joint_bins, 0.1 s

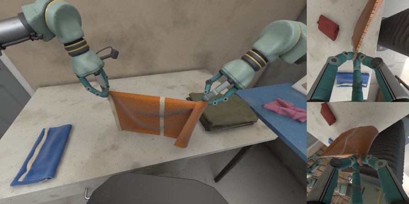R joints 95 48 -75 99 -86 99 -6, 466 -138 1053, -13 59 -79, -88 -44 -18, 1, tips 0 -5 146, 4 11 147, -8 -2 146. L joints 115 51 -96 103 -97 107 -107, 459 223 1053, -2 -24 -97, -59 -78 21, 0, tips 0 3 148, 9 -10 148, -4 -5 148. Torso joints 304. Base. Head 6 42. Camera 109 9 1345, 74 8 -67, 10 -99 0

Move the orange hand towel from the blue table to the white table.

129 128 127 129 128 130 118 66 128 128 128 128 128 128 128 128 128 128 129 129 133 129 128 135 77 128 128 128 128 128 128 128 128 128 128 128 128 128 128 128
